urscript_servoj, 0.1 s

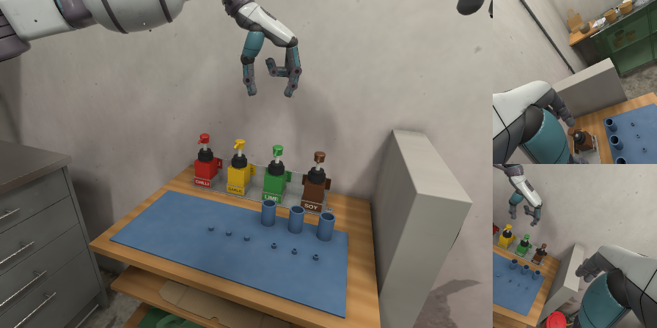R joints 131 70 -53 122 -88 108 -130, 520 -330 509, 0 0 -100, 100 0 0, 119, tips 21 -14 152, 30 130 154, 6 130 155. L joints 128 26 -83 76 108 -68 -16, 818 -46 364, 0 -1 -100, -37 93 -1, 38, tips 21 -18 153, 21 -98 154, 9 -55 93. Torso joints 451. Camera 255 -270 472, 80 40 -44, 46 -89 2
servoj([2.2852, 1.2180, -0.9216, 2.1281, -1.5321, 1.8808, -2.2677]) # right
rq_move(0) # right
set_thumb([0.021, -0.014, 0.152]) # right
set_index([0.030, 0.130, 0.154]) # right
set_middle([0.006, 0.130, 0.155]) # right
servoj([2.2383, 0.4479, -1.4506, 1.3318, 1.8877, -1.1922, -0.2863]) # left
rq_move(174) # left
set_thumb([0.021, -0.018, 0.153]) # left
set_index([0.021, -0.098, 0.154]) # left
set_middle([0.009, -0.055, 0.093]) # left
set_torso([0.451])

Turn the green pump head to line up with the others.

halt
